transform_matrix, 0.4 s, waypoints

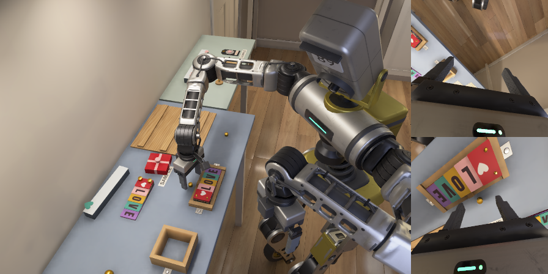R 430 -208 49, 0 0 -100, 85 52 0, 70. L 358 187 268, 0 0 -100, 0 100 0, 110. Base. Camera 641 518 952, -26 -68 -68, -92 40 -5
right matrix: -0.525 0.851 0.001 0.430 0.851 0.525 0.001 -0.208 0.000 0.002 -1.000 0.049; gripper: 0.070
left matrix: -1.000 -0.001 0.000 0.358 -0.001 1.000 -0.001 0.187 0.000 -0.001 -1.000 0.268; gripper: 0.110
base: 0.000 0.000 0.000

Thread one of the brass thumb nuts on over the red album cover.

right matrix: -0.714 0.700 0.003 0.433 0.700 0.714 -0.001 -0.217 -0.003 0.001 -1.000 0.040
